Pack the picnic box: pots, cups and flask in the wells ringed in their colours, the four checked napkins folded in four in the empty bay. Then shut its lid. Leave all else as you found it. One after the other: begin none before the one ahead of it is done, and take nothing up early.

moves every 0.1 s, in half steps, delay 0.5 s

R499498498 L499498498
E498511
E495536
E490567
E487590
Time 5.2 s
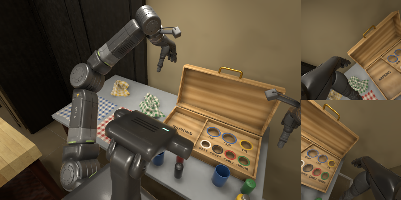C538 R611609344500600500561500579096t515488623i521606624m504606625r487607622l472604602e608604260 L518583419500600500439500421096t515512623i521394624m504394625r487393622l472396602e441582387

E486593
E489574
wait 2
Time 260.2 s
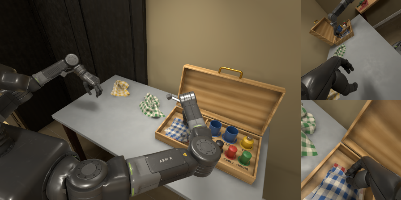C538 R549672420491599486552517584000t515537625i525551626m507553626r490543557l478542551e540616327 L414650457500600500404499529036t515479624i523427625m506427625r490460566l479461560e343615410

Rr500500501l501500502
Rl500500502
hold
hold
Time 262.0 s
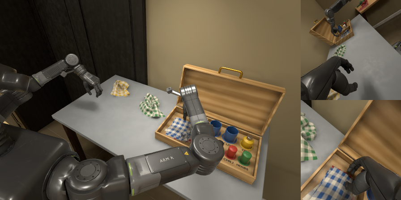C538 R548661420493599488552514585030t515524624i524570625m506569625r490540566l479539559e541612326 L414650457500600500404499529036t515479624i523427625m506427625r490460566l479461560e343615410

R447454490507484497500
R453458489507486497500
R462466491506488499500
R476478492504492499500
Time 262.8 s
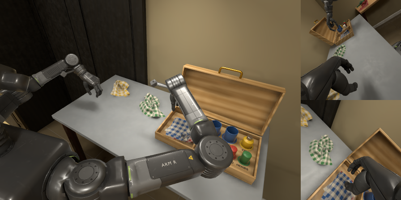C538 R530640417500600499533501594030t515524624i524570625m506569625r490540566l479539559e543606319 L414650457500600500404500529036t515479624i523427625m506427625r490460566l479461560e343615410

hold
hold
R494498499 B502500499
R489498498500498500500 B503499496
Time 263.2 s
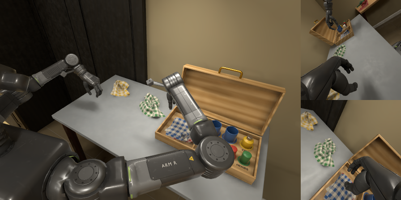C538 R527637416500600500529500596030t515524624i524570625m506569625r490540566l479539559e543606319 L414650457500600500404500529036t515479624i523427625m506427625r490460566l479461560e343615410

R484498499 B505499494
R482498500500496500500 B507499493
R478498500 B508499491
R471498500500496500500 B509499489
R467496497500494500500 B511498488
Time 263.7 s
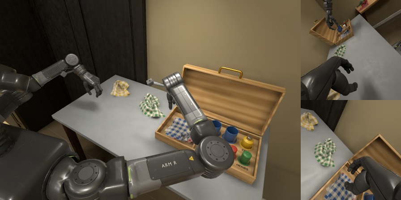C538 R526637416500600500529500596030t515524624i524570625m506569625r490540566l479539559e543606319 L414650457500600500404499529036t515479624i523427625m506427625r490460566l479461560e343615410

R465496498500494500500 B512498487
R465498498500494500500 B513498485
R463498499500494500500 B514498484
R458498498500492500500 B515497483
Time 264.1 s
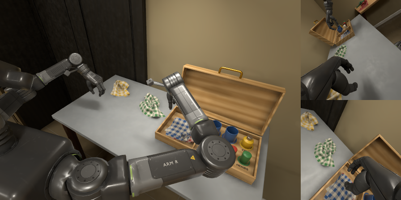C538 R526638417500600500529500596030t515524624i524570625m506569625r490540566l479539559e545606320 L418650460500600500405500531036t515479624i523427625m506427625r490460566l479461560e346615414

R456498499500492500500 B516497482
R456498498500492500500e496494516 B516498482
R456498499500492500500e496492516 B516498482
R453496498500492500500 B516497482
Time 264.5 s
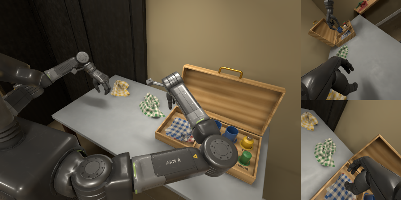C538 R526637416500600500529500596030t515524624i524570625m506569625r490540566l479539559e547606320 L427650464500600500406500535036t515479624i523427625m506427625r490460566l479461560e353615421

R454496496500492500500 B516497482
R456498496500492500500 B516497482
R459498498500494500500 B515498483
R459498499500494500500 B515498484
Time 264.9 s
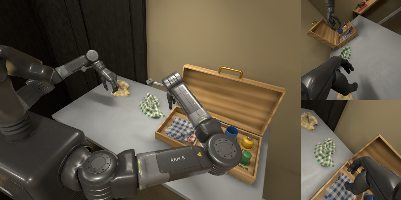C538 R526638417500600500529500596030t515524624i524570625m506569625r490540566l479539559e550606322 L438650469500600500408499540036t515479624i523427625m506427625r490460566l479461560e362615430

R461498498500494500500 B514498484
R463498500500494500500 B513498485
R469498498500494500500 B511498487
R471496498500494500500 B510498488
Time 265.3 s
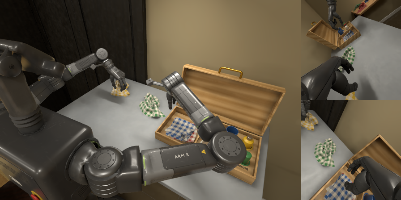C538 R526637416500600500529500596030t515524624i524570625m506569625r490540566l479539559e553606323 L450650473500600500411500545036t515479624i523427625m506427625r490460566l479461560e372615439

R472496497 B509498490
R477498497500496500500 B508499491
R482498500 B506499493
R487498500500498500500 B505499495
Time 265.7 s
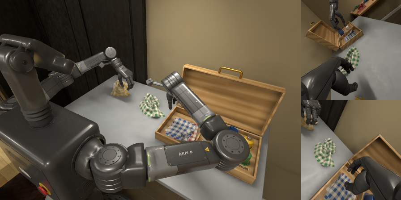C538 R526638417500600500529500596030t515524624i524570625m506569625r490540566l479539559e556606325 L461650477500600500413500550036t515479624i523427625m506427625r490460566l479461560e381615446

R490496498 B503500497
R495498498
hold
hold
